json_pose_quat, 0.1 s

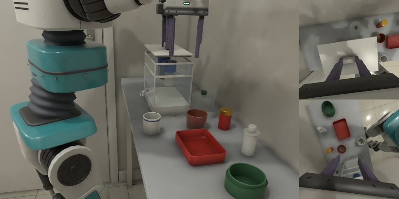R 363 -195 270, 0 0 -100, -62 79 0, 72. L 463 8 261, 0 0 -100, -45 -90 0, 49. Base. Camera -216 -767 420, 57 74 -37, 80 -60 2
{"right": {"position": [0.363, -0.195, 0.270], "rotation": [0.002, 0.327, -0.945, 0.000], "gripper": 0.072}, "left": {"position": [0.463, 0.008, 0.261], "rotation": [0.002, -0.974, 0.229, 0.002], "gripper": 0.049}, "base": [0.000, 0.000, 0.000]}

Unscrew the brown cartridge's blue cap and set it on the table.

{"right": {"position": [0.383, -0.155, 0.266], "rotation": [0.002, 0.167, -0.986, -0.001]}, "left": {"position": [0.479, 0.052, 0.270], "rotation": [0.002, -0.978, 0.209, 0.000], "gripper": 0.039}}
